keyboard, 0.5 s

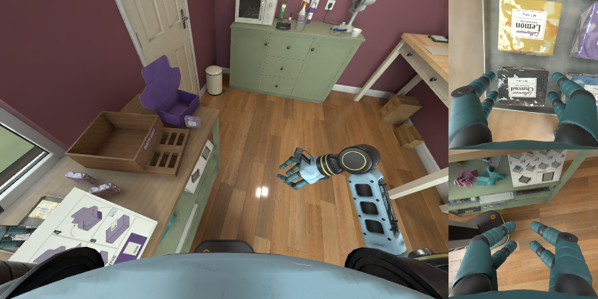R 223 497 243, -48 85 22, 42 0 91, 22, tips 19 -19 131, 19 19 131, -19 19 131, -19 -19 131. L -731 622 63, -3 98 18, 100 4 -7, 89, tips 19 53 131, 19 -52 132, -19 -52 132, -19 52 132. Base. Head 0 54. Camera 1477, 0 81 58, 100 0 0

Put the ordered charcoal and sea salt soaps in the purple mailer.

R> x1 L> f4 x12 thumb 0 -9 0 index 0 10 -1 middle 0 8 -1 ring 0 -9 0
